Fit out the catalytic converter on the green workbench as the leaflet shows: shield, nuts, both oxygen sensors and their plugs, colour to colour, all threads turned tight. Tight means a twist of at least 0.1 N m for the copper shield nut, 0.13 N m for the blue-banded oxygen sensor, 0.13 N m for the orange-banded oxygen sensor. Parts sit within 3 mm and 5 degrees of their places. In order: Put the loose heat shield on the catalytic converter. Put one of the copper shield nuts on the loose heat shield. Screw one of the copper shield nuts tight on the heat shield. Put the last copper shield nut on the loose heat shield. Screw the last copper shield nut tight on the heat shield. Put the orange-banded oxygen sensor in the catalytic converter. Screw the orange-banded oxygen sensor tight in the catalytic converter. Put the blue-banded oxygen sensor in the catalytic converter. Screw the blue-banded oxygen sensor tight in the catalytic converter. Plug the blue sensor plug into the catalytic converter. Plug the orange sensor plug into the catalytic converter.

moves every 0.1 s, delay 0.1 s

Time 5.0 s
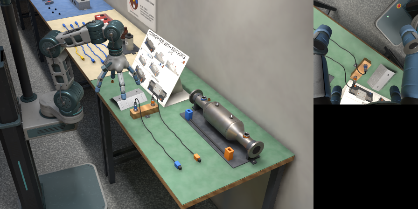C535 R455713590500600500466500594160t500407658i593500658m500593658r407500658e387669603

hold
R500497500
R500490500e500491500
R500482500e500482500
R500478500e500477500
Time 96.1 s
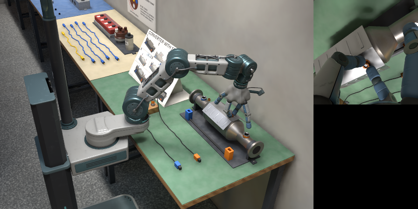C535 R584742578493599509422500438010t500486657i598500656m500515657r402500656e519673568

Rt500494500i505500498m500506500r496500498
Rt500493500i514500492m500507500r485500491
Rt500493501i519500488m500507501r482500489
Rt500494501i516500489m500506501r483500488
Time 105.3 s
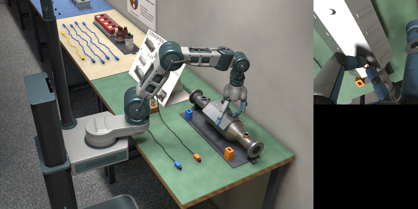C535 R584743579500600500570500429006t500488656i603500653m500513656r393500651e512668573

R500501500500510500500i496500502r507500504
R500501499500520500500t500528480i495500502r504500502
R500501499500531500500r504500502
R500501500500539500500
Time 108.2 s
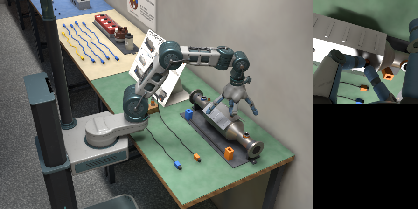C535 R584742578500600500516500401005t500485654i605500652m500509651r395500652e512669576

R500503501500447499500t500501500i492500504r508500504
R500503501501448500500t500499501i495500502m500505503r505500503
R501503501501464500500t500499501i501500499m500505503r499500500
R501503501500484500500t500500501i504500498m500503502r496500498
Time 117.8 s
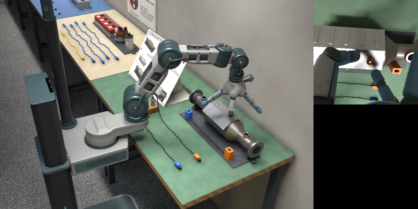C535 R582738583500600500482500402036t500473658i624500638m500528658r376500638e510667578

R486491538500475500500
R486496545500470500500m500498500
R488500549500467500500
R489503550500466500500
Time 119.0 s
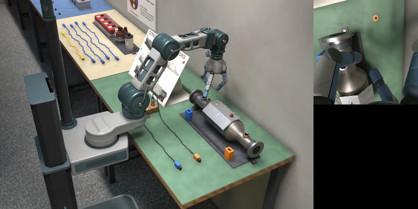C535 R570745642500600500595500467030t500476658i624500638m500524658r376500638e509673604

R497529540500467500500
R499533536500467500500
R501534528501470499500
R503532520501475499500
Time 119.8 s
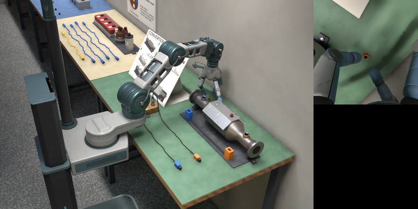C535 R570766661500600500594500533030t500476658i624500638m500524658r376500638e515687616

hold
hold
R500500499
R500502499t500502500m500498500
R501506499
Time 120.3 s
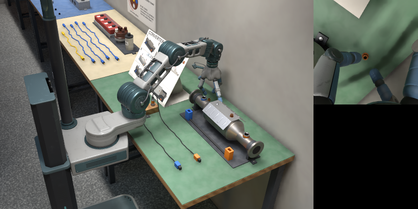C535 R570766661500600500594500534030t500476658i624500638m500524658r376500638e515687616

R502511499
R502516498
R502518498
R501516499
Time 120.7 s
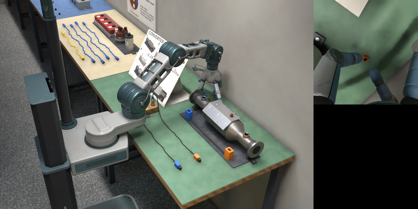C535 R571772660500600500594500533026t500478658i624500638m500523658r376500638e516689617

R500512499
R500508500
R500505500
hold
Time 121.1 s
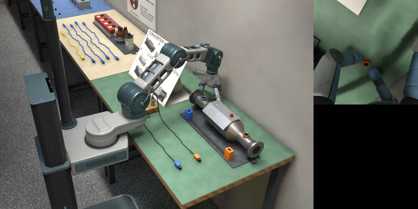C535 R571776660500600500594500533026t500478658i624500638m500522658r376500638e517690617

hold
Rt500504500m500496500
Rt500506500m500494500
hold
Rt500506500m500494500
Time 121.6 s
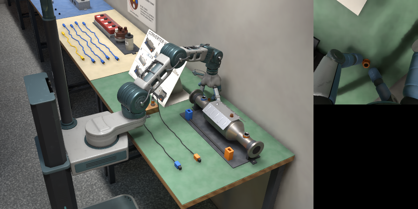C535 R571776660500600500594500534018t500482658i624500638m500519658r376500638e517690617

Rt500506500m500494500
Rt500506500m500494500
Rt500502499m500497499
Rt500504497i498500501m500493496r501500501
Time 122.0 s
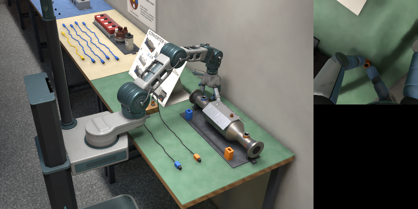C535 R571776660500600500594500534010t500486659i624500638m500515659r376500638e517690617

Rt500507495i495500505m500488493r505500504
Rt500508495i493500506m500487492r507500506
R499501500500500501500t500508496i493500505m500487493r507500506
Ri493500505r507500505
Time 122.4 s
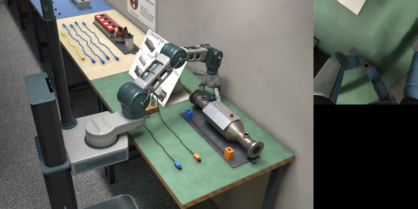C535 R571776660500600500594500533008t500487657i619500642m500514657r381500643e517690617

Ri493500505m500488494r507500505
Ri493500505r507500505
Ri493500505r507500505
Ri493500505r507500505
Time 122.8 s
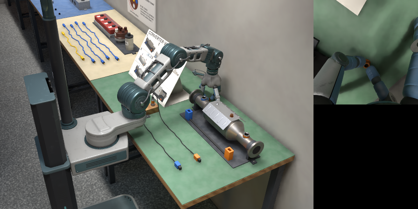C535 R571776660500600500594500533008t500487657i611500648m500514657r389500648e517690617

R500500500i493500504r507500504
R500498500i493500504
R500494500
R500487500i494500503r504500502
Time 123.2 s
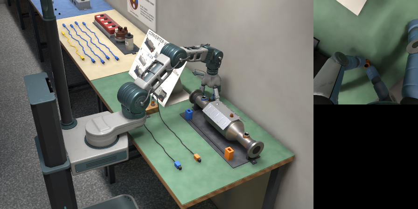C535 R571776660500600500594500534008t500487657i603500653m500514657r396500653e517690617

R500479500
R501470498500501500500i496500502r504500502
R502463495
R503459490
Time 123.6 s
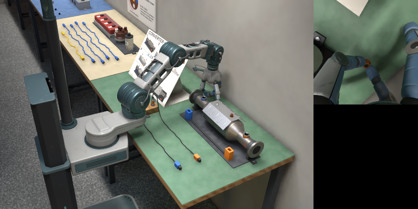C535 R571766660500600500594500533008t500487657i598500655m500514657r400500655e515686615

R503459485500497500500r503500501
R503462480500490500500
R502467477500480500500
R502474476499470501500
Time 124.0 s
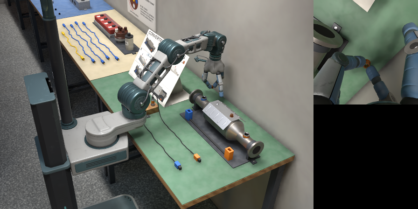C535 R572749653500600501591499542008t500487657i598500656m500514657r403500656e514680609

R501480476499463501500
R500485477500458500500
R498488478500455500500
R498491479500454500500
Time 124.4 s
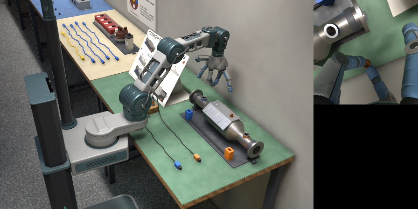C535 R572741643500600500555499584008t500487657i598500656m500514657r403500656e512675601

R498494481500454500500
R498495480499454500500
R498495480499454500500
R497496479500454501500
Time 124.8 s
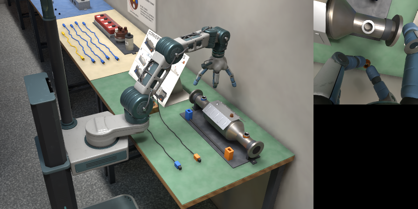C535 R571738635500600500491500600008t500487657i598500656m500514657r403500656e511672593

R497497476500454501500
R497496473500454500500
R496497471500454500500
R496498468500455500500
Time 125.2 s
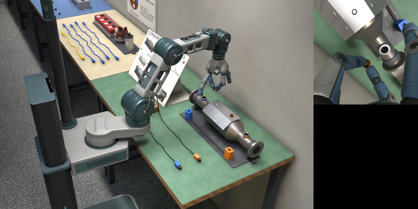C535 R570737624500600500431500572008t500487657i598500656m500514657r403500656e509669584

R496498465500457500500e494494470
R496498466500462500500
R497499470500469500500
R498500479500478500500
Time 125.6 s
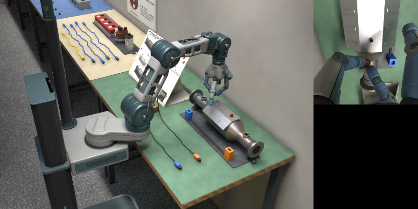C535 R568736610500600500402500521008t500487657i598500656m500514657r403500656e506666572

R499500487500487500500
hold
R500500499499499501500
hold
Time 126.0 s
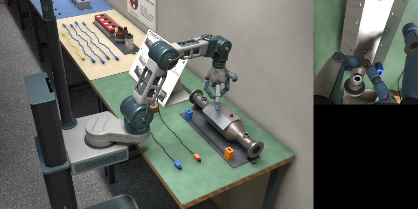C535 R568736605500600500400500505008t500487657i598500656m500514657r403500656e505665570

R500500501500500500500
hold
hold
R502501498
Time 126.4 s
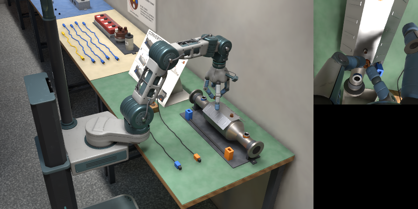C535 R568736606500600500400500504008t500487657i598500656m500514657r403500656e505665570

R504503496
R506505494
R507507494499500500500
R506508495
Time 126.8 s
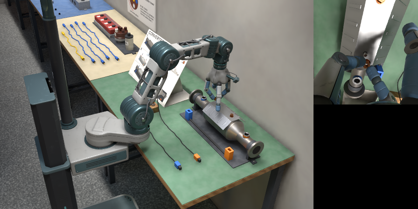C535 R569738604500600500400500504008t500487657i598500656m500514657r403500656e507666570

R504507497
R501506498
R500505500
R500504501
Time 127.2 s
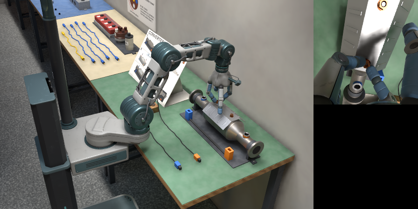C535 R571741603500600499400500504008t500487657i598500656m500514657r403500656e508667570

R500502500
R500501499
hold
hold
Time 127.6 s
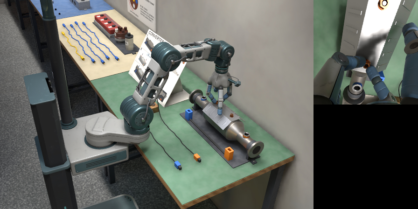C535 R571741603500600499400500504008t500487657i598500656m500514657r403500656e508667570

R499500499500523500500
R499500499500546500500
R499500499500556500500
R499500499500557500500
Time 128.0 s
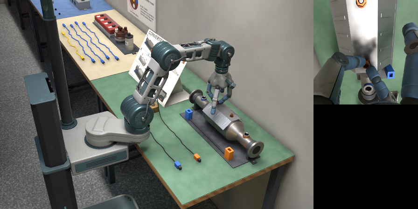C535 R571741603500600500416500553008t500487657i598500656m500514657r403500656e507666571

R498500499500557500500
R498500499500557500500
R498500500500557499500
R498500500500557498500
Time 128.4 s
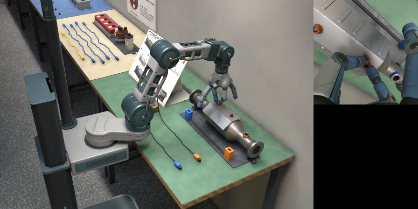C535 R571741602501600500482500598008t500487657i598500656m500514657r403500656e506665573

R498500500500557498500
R498500500499557497500
R498500501498557497500
R498500501498557498500
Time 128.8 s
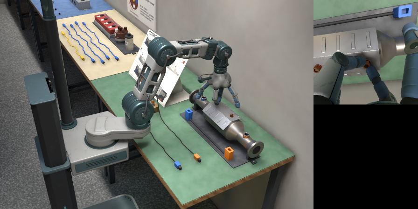C535 R571741602504600497561500579008t500487657i598500656m500514657r403500656e503663576

R499500501499557499500
R499500501500557500500
R500500501501557500500
R500500501503557500500e504501499
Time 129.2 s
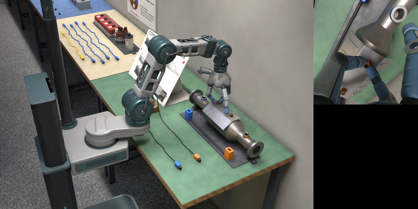C535 R571741602501600495600500509008t500487657i598500656m500514657r403500656e504664580

R500500500504557500500
R500500500504556499500
R500500500503556499500
R500500500502556499500
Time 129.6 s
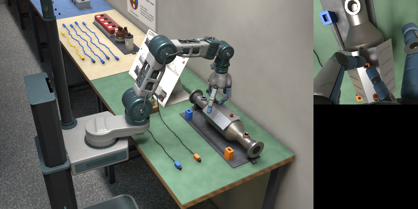C535 R570742602500600500574500433008t500487657i598500656m500514657r403500656e504664580

R500500500501557499500
R500500500500557499500
R500501500500557498500
R500501500500557497500
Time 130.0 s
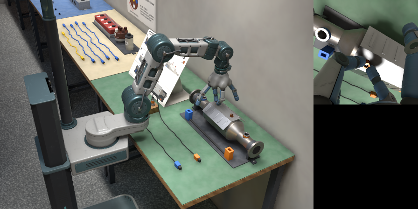C535 R570742603501600500500500400008t500487657i598500656m500514657r403500656e501663583

R500500500499557497500
R500500500498553497500
R500500500498533497500
R499500500499513498500
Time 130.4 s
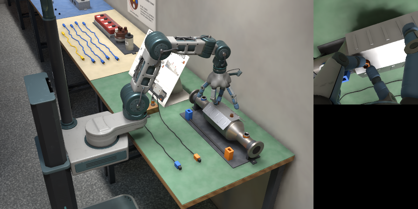C535 R570742603505600496436500423008t500487657i598500656m500514657r403500656e499663587

R500500499499502500500
hold
hold
hold
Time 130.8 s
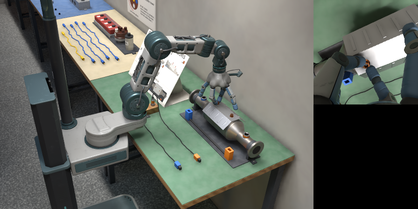C535 R570742603505600496434500424009t500486658i598500656m500514657r403500656e499663588

R500500499500500500500t500504498m500494497
Rt500501500m500501500
Rt500498500m500502500
Rt500496500m500504500
Rt500494500i508500496m500506500r492500496
Rt500494499i515500491r483500490
Rt500496500i518500489r482500490
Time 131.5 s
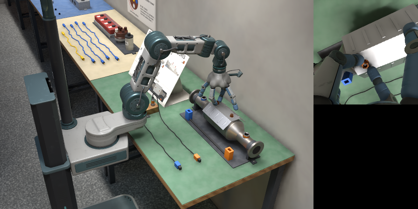C535 R570742602505600496434500425020t500480657i603500653m500519657r397500653e499663587

Rt500499500i514500490r483500489
R500500500501488501500i512500491r487500490
R500500500502467503500i509500492
R501500499502451504500r495500495
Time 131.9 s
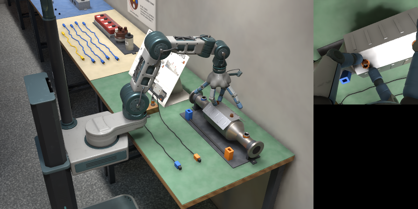C535 R570742602503600497452499412023t500479657i620500642m500521657r379500641e500663586

R501500499501445503500i504500497r497500497
R501500500501445503500
R500500500500445502500
R501500499500445501500
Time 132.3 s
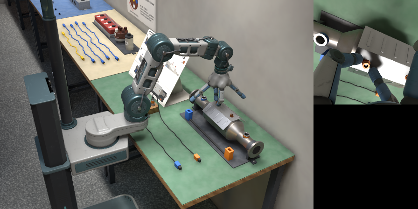C535 R571742602500600500530500405023t500479657i624500638m500521657r376500638e502663582

R500500500500445501500
R500500501500445501500
R500500501499445501500
R500500500497445501500
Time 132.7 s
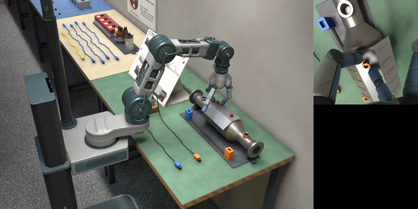C535 R571742603499600499590500456023t500479657i624500639m500521657r376500638e504664580

R500500500495446501500i500500499
R499500501495445500500
R499500501496445500500
R499500500498445500500
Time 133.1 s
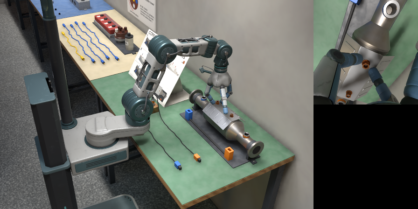C535 R570742603502600493594500534023t500479657i623500638m500521657r376500638e504664580

R500501499501445501500i501500500
R500500499502445502500e501500483
R500500499502445503500
R500500499502445504500
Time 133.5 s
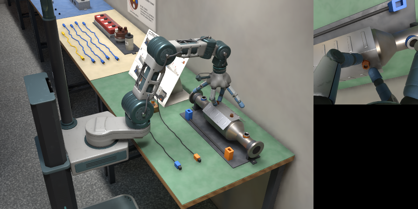C535 R570742602504600498541501591023t500479657i625500638m500521657r376500638e504664574

R501500500501445504500
R501500500500445503500
R501500500500446501500
R499500500500446501500
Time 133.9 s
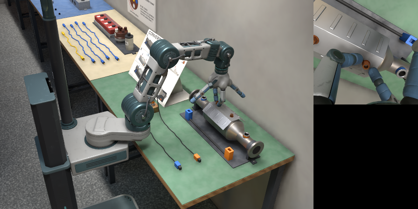C535 R571742602500600500463500593023t500479657i624500638m500521657r376500638e506665572

R499500500500445501500
R500500500499445501500
R501500501498445501500
R500500501497457501500t500505500m500495500
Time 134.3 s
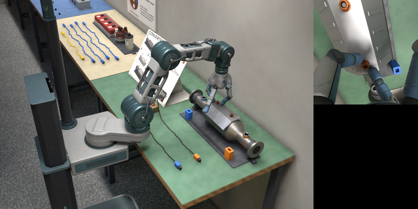C535 R571742602499600498407500538023t500479657i624500638m500521657r376500638e508667571

R500500501498478500500
Rt500505500m500495500
Rt500505500m500495500
Rt500505500m500495500
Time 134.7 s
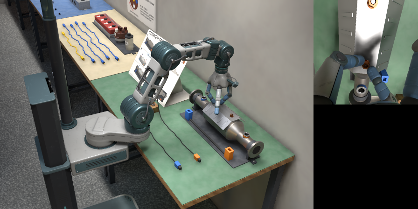C535 R571742603500600496402500519012t500485658i624500638m500516658r376500638e508667572

Rt500501500m500495500
Rt500503498m500496498
Rt500506496i498500502m500492495r504500503
Rt500509495i494500506m500488493r507500506
Ri493500506m500488493
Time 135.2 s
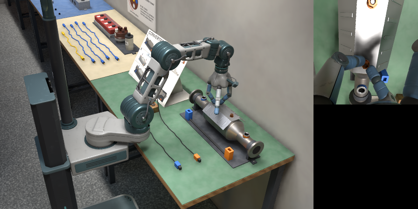C535 R571742603500600496402500519009t500486657i624500639m500514658r378500639e508667572

R500500499501512500500i493500506r507500505
R500500499502533499500i493500506r507500505
R500499499503549499500i493500505r507500505
R499499499502555499500i493500505r507500505
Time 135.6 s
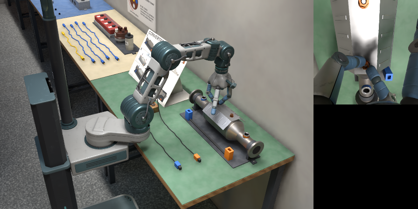C535 R571742602500600498412501548008t500487657i615500646m500514657r386500646e507666571

R499500500501556499500r507500505
R500499500501556499500i494500504r507500504
R500499500501555499500i495500503r507500504
R499500500500555498500r508500504
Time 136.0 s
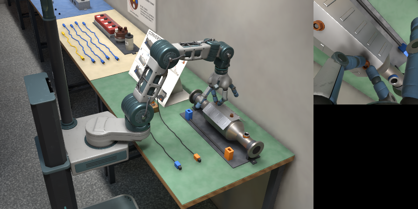C535 R571742602501600500474500597008t500487657i608500650m500514657r394500651e505665573

R499500500499555497500
R499499500499555496500i497500502r506500503
R500499500498555496500e496499509
R500500501497555497500
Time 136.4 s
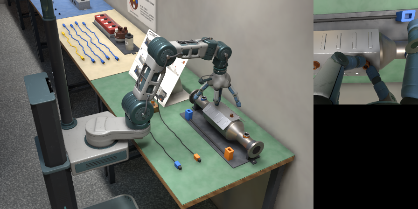C535 R571742602505600497552500586008t500487657i605500653m500514657r401500655e503664576

R500500501498555498500
R500499500500555500500i501500499
R500499500502555500500
R501500499504555500500
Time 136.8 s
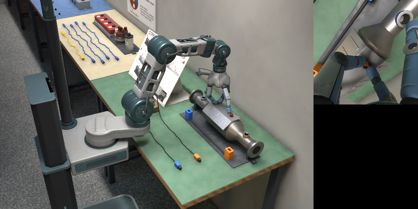C535 R571742603502600493598500522008t500487657i604500653m500514657r403500656e504665580

R500499499505555499500i498500501
R500500499505555499500
R500500499503555499500t500507497i496500502
R500499499502555499500
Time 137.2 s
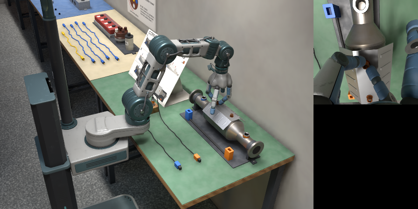C535 R571742603499600499583500445008t500487657i603500654m500514657r403500656e504664580

R500499499501555499500
R499500499500555499500i498500501
R499500500500555498500
R499500500500555497500
